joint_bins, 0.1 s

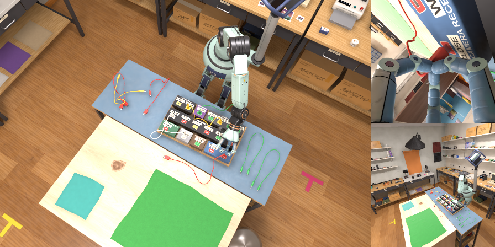R joints -35 34 104 -128 29 31, 581 330 89, 80 16 -58, -38 88 -28, 0, tips 0 -8 134, 6 3 130, -7 6 134. Torso joints 255. Base. Camera 1096 351 1626, -34 -18 -92, -52 85 2

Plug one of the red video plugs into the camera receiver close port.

128 128 129 127 128 129 0 128 128 128 128 128 128 128 128 128 128 128 128 128
